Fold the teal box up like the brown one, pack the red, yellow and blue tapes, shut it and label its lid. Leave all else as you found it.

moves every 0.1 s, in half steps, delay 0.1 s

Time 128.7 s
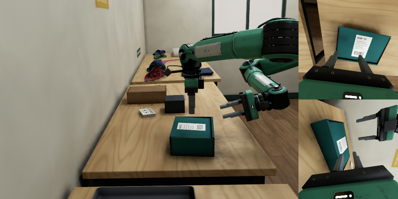C515 R569595531405526516474403505030e626570614 L536587518500600500517500599066e588519443

L463476413500500500504
L463476416
L464478421
L478486450e504496483
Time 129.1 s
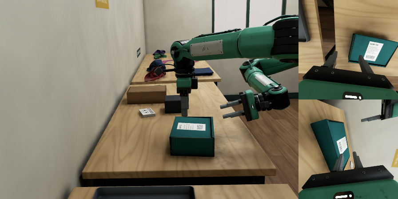C515 R569595531405526516474403505030e626570614 L527583499500600501517499599070e589518431

L496494483498500501500
hold
hold
hold
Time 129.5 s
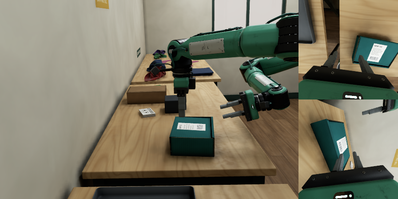C515 R569595531405526516474403505030e626571614 L525582495500600500517500599070e590516428

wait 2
L503498503
hold
L504498502
hold
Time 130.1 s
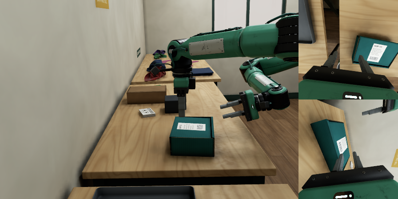C515 R569595531405526516474403505030e626570614 L525582495500600500517500599070e590516428

hold
hold
hold
hold
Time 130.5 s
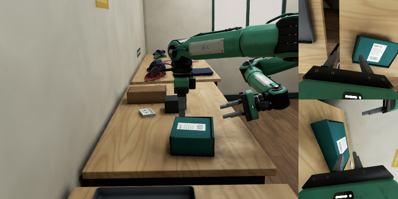C515 R569595531405526516474403504030e626570614 L526582495500600500517500599070e590516428

hold
hold
hold
hold
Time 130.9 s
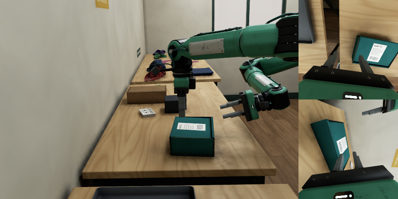C515 R569595531405526516474403505030e626571614 L526582495500600500517500599070e590516428

done
